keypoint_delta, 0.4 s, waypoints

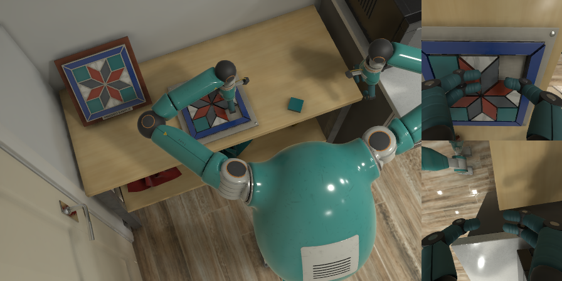R 434 1499 767, 0 100 -1, -21 1 98, 35, tips 0 -27 129, 12 25 131, -12 25 131. L -36 1603 776, 0 100 1, 29 1 -96, 36, tips 0 28 130, 12 -25 131, -12 -25 131. Base. Camera 1649, -6 93 36, 100 6 0

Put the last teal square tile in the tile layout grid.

R500500500500500505501500496t500500501i500500500m500500500 L662490500477500476522500523t500510506i500489505m500488505 B500500500
